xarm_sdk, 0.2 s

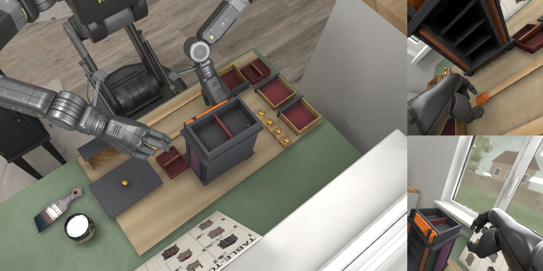R 619 -190 1088, 35 50 -79, 80 29 53, 26, tips 15 26 124, 24 67 125, 6 67 125, -10 40 66, -22 39 60. L 497 70 813, 0 0 -100, -100 -2 0, 20, tips 15 -22 124, 16 -71 125, 6 -43 74, -10 -40 66, -22 -39 60. Base. Camera 967 -325 1887, -34 26 -90, 59 81 1
right.set_servo_cartesian([619.1, -189.7, 1087.5, 146.2, -17.1, 121.3])
right.set_gripper_position(233)
right.move_thumb(15.1, 26.0, 124.2)
right.move_index(23.7, 67.3, 125.2)
right.move_middle(6.4, 67.2, 125.1)
right.move_ring(-9.9, 40.0, 66.4)
right.move_little(-21.5, 39.0, 60.0)
left.set_servo_cartesian([496.8, 70.1, 813.3, -179.9, 0.1, -88.9])
left.set_gripper_position(175)
left.move_thumb(14.9, -22.3, 124.5)
left.move_index(15.6, -70.8, 125.4)
left.move_middle(6.3, -43.3, 74.1)
left.move_ring(-9.9, -40.4, 66.0)
left.move_little(-21.6, -39.0, 59.7)
base.move(0.0, 0.0, 0.0)

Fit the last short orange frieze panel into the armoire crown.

right.set_servo_cartesian([619.0, -189.7, 1087.5, 146.3, -17.1, 121.3])
right.set_gripper_position(232)
right.move_thumb(15.2, 26.1, 124.2)
right.move_index(23.6, 67.1, 125.6)
right.move_middle(6.4, 67.1, 124.7)
right.move_ring(-9.9, 40.2, 65.7)
right.move_little(-20.8, 39.3, 59.5)
left.set_servo_cartesian([496.7, 70.3, 805.2, -179.8, 0.1, -88.9])
left.set_gripper_position(174)
left.move_thumb(15.0, -22.3, 124.5)
left.move_index(15.5, -70.9, 125.4)
left.move_middle(5.4, -43.3, 74.2)
left.move_ring(-10.0, -40.6, 65.9)
left.move_little(-21.4, -39.1, 59.7)
